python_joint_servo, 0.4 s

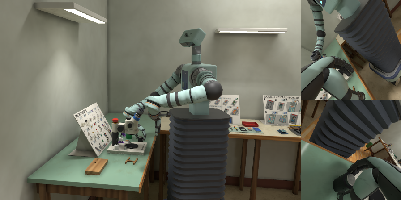R joints 41 26 -56 70 115 -98 -71, 368 -88 38, 0 0 -100, -75 66 0, 47, tips 13 9 104, 20 69 105, 5 69 105. L joints 10 87 -24 109 143 -83 -66, 302 361 221, 0 0 -100, 21 98 0, 48, tips 13 -9 104, 20 -69 105, 6 -69 105. Torso joints 336. Base. Camera 460 1665 631, -9 -98 -17, -100 9 2
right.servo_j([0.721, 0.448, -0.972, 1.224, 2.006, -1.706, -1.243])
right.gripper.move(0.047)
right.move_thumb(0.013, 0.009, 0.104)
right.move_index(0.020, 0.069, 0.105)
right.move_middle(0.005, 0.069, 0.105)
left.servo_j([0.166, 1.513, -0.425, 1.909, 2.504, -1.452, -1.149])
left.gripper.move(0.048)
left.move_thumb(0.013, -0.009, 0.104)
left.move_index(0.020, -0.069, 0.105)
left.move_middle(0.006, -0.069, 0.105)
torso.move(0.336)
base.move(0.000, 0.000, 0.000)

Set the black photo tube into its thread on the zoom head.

right.gripper.move(0.032)
right.move_thumb(0.013, 0.017, 0.104)
right.move_index(0.020, 0.062, 0.105)
right.move_middle(0.005, 0.061, 0.105)
